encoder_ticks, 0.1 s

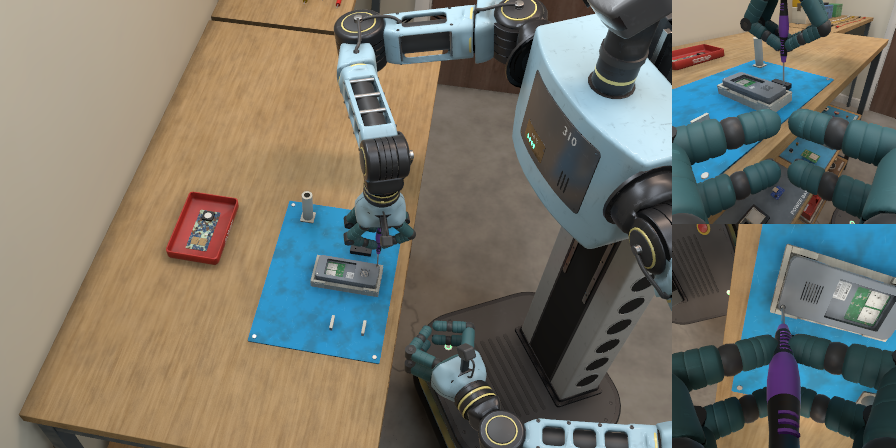R joints 80 28 -84 111 -98 96 -84, 391 -47 76, 0 -3 -100, 97 -22 1, 3, tips 18 -10 107, 19 9 107, -19 5 109, -19 -4 109. L joints -8 63 -18 112 145 -55 -10, 375 142 76, 11 -99 -12, -99 -11 0, 3, tips 19 10 109, 19 -10 109, -19 -10 109, -19 10 109. Torso joints 653. Base. Camera 707 680 1135, -19 -59 -79, -95 31 0
2959,2366,1094,3314,934,3139,1087,3,18,-10,107,19,9,107,-19,5,109,-19,-4,109,1956,2763,1843,3318,3695,1424,1929,3,19,10,109,19,-10,109,-19,-10,109,-19,10,109,653,0,0,2048

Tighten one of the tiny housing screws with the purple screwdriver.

2951,2365,1098,3320,932,3144,1241,0,18,0,100,28,-6,94,-19,-13,92,-19,14,92,1956,2763,1843,3318,3695,1424,1929,3,19,10,109,19,-10,109,-19,-10,109,-19,10,109,653,0,0,2048
